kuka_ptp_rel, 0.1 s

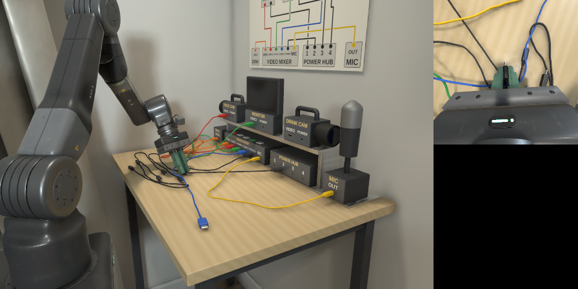R joints -62 46 88 -26 64 139, 410 338 18, 23 -41 -88, -88 -47 -1, 11. Torso joints 369. Base. Camera 207 -628 375, 30 91 -27, 95 -32 -3

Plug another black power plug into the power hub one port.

GRIP(0.0)
